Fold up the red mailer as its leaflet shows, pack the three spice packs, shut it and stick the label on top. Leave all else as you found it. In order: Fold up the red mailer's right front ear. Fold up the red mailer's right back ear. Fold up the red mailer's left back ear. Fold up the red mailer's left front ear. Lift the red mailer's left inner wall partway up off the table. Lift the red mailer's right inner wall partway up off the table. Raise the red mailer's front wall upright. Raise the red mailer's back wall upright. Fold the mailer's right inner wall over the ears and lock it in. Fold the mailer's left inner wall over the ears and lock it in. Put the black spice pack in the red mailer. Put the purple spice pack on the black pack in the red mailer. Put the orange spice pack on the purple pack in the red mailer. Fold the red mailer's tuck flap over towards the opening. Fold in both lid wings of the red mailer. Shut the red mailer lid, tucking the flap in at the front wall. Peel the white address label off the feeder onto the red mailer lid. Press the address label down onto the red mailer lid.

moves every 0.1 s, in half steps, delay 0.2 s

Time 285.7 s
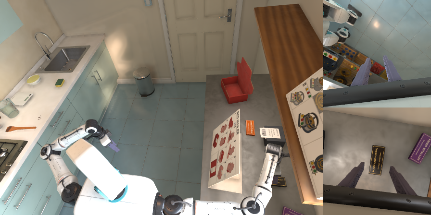C547 R607799370520598497483500402080e551734310 L382767416516598507443503582040e304728393

hold
hold
hold
R510544499
R520586498
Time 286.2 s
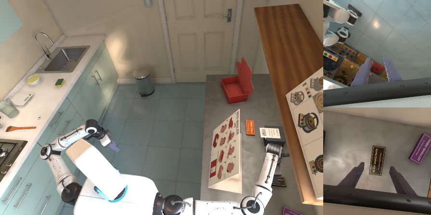C547 R607799370520598497483500402080e551734310 L382767416516598507443503582040e304728393

R520590496
R516570498
R510544499
R504522500500500500471
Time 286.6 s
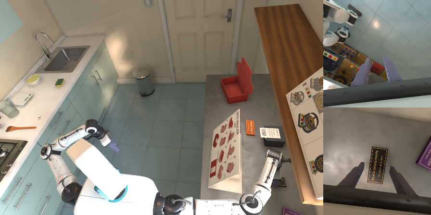C547 R611815370520598496483500402080e551736314 L383767416516598507443503582040e304728393

R502510500
hold
hold
hold
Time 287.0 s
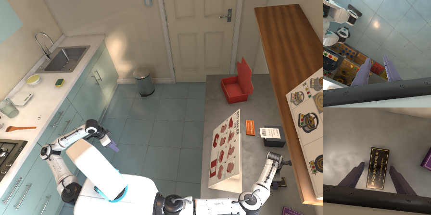C547 R612820370520598497483500402069e551738316 L382767416516598507443503582040e304728393

hold
R500496500
R500478500500500500496
R496454496
R484424474500502498500
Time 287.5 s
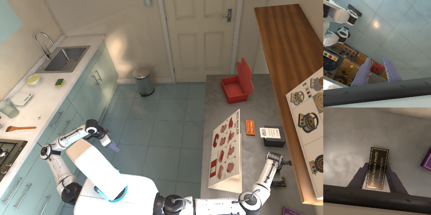C547 R612819370520598496483500402054e551738316 L382767416516598507443503582040e304728393

R471402447500506498500
R456412417502512500500
R444432396504518500500e474476379 Le498500500
R430444395506520505500
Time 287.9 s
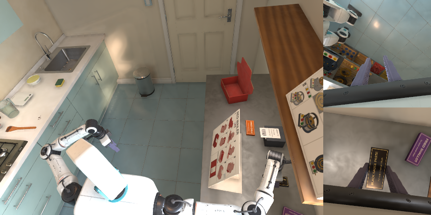C547 R608802362522598496480501402053e551733305 L382767416516598507443503582040e304728393

R413450401507520509500
R398454416509522513500
R386456431510522517500
R375460448512522523500e445504426
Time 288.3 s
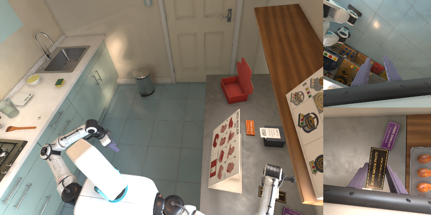C547 R591789339519598499465505407053e542728278 L382767416516598507443503582040e304728393

R365464467511520527500e448512437
R358470492513520531500e460510458
R354472514513520535500e472510473
R356472534512518539500e489512489
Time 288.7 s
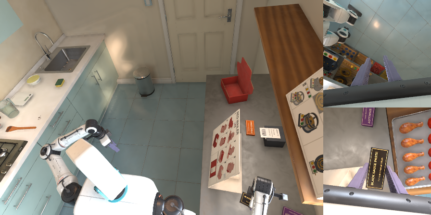C547 R563781329503600506449507414053e530729260 L382767416516598507443503582040e304727393

R362472553512516541500e504508502
R371474570508516541500e524502522
R377474586506514539500e540500540
R388474598504514537500e551496555
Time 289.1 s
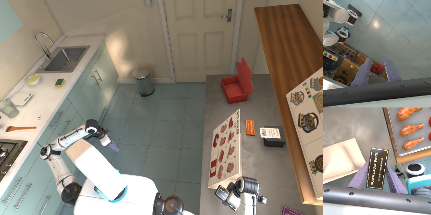C547 R532775337477596516437498422053e526731257 L382767416516598507443503582040e304727393

R399472607505514535500e557496572
R409470614503516530500e561498592
R418468619500516524500
R428466624498518520500
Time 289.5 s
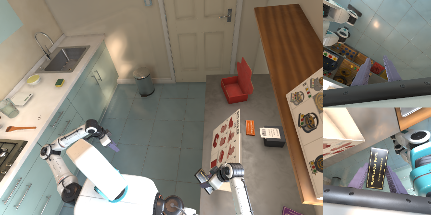C547 R509770359456587521431483429053e537730269 L382767416516598507443503582040e304728393

R437466629497520514500
R445464629493524505500
R449460630492528497500
R453456628491536485500e493488676
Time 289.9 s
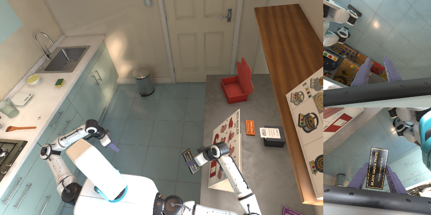C547 R494763385450583525425473440053e549730296 L382767416516598507443503582040e304728393

R460452623491544473500
R468454599495548465500
R477464572499544466500
R488478539500526478500
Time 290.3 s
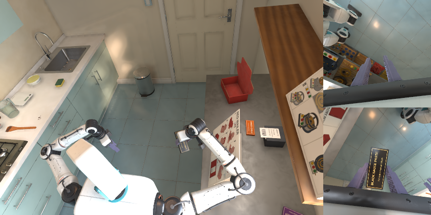C547 R485753412472591530408482466053e548728335 L382767416516598507443503582040e304728393

R495492514
R500498502502502500500
hold
hold
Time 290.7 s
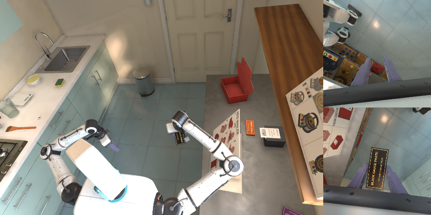C547 R482750419490594533402495482053e539720352 L382767416516598507443503582040e304728393

hold
hold
R500502498
hold
R498500500
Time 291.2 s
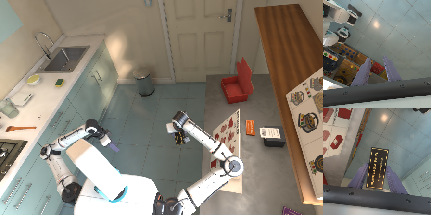C547 R482749419489594533402495483053e540720352 L382767416516598507443503582040e304728393

hold
hold
hold
B502500500
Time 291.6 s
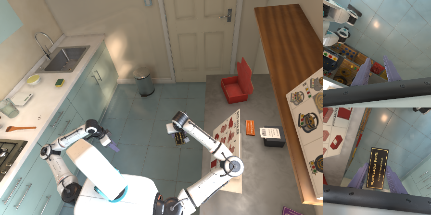C547 R482750419489594533402495483053e540720352 L382767416516598507443503582040e304728393

B506500500
B513500500
B520500500
B527500499
B533500499
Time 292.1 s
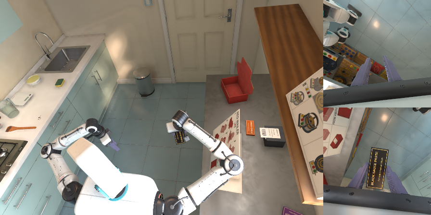C547 R482749421489594534402495483053e540720355 L383767418516598508443503582040e304728396

B539500499
B544500499
B549500499
B554500499
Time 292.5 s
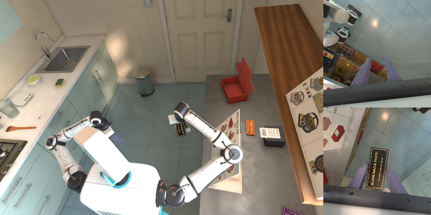C547 R485750435489594534402495483053e543720368 L386767432516598508444503582040e307728410

B558500499
B561500499
B564500499
B567500499
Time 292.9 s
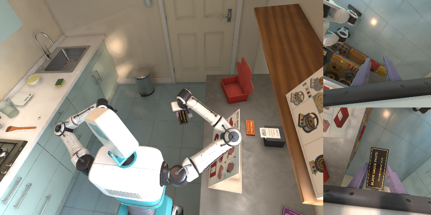C547 R490750458490594534402495483053e547720391 L390767456516598507444503583040e312728434

B569500499
B570500499
B570500499
B570500498
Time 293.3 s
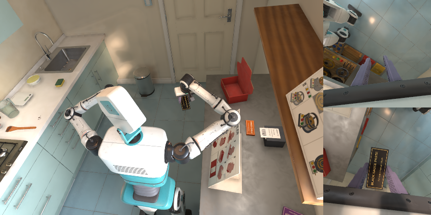C547 R496750488490594533401495483053e553720420 L396767486516598507444503583040e317728464

B569500498
B568500499
B566500499
B563500499
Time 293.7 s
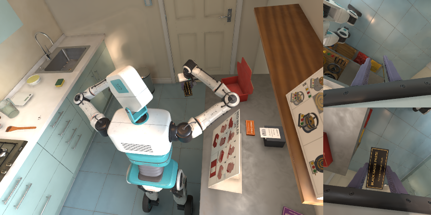C547 R502750518490594533401495484053e559720451 L403767517516598507444503583040e324728495

B559500499
B555500499
B551499499
B546499499
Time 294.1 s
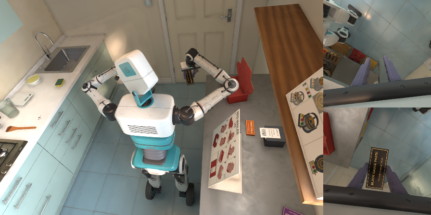C547 R508750546490594533401495484053e565720478 L409767545516598507445503583040e329728524

B541500499
B535501499
B529500500
B522500500
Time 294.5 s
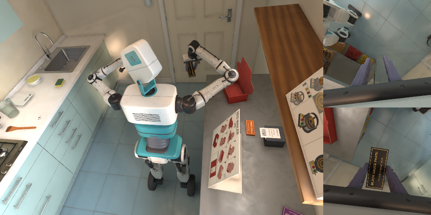C547 R513750566490594533401495485053e569720498 L413767566516598507445503583040e334728545

B516500500
B509500500
hold
hold
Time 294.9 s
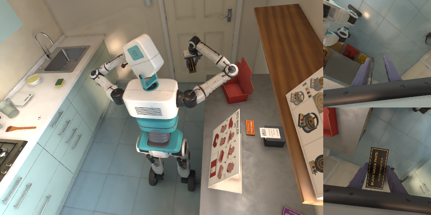C547 R515750577490594533401495485053e571720509 L415767576516598507445503584040e336728555

hold
hold
hold
hold
